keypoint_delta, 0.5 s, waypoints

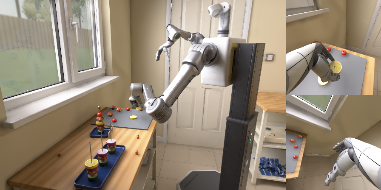R 165 107 1566, 0 100 0, -73 0 69, 104, tips 9 -10 133, 25 112 135, 7 113 135, -11 113 131. L -30 449 1337, 34 91 26, 60 0 -80, 31, tips 13 -15 134, 16 -78 135, 7 -47 72, -11 -44 64. Base. Camera 536, 0 26 97, 100 1 0

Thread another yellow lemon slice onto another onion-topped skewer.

R500500500499500500499500500 L490462365475501542476501502t501488499i501512498m500499496r500499497 B500500500
